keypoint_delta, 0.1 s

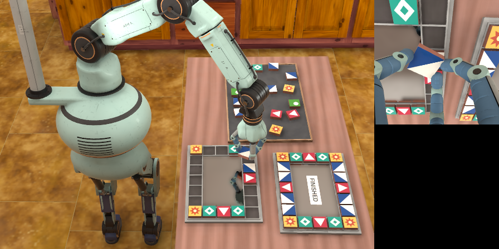R 161 1266 1187, 2 100 0, 87 -2 -50, 32, tips 0 -44 147, 12 8 146, -12 8 146. Base. Camera 2104, -3 69 72, 100 4 0

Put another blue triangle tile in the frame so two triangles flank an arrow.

R503505458510500489490500514t500509499i499495498m502495498 B500500500
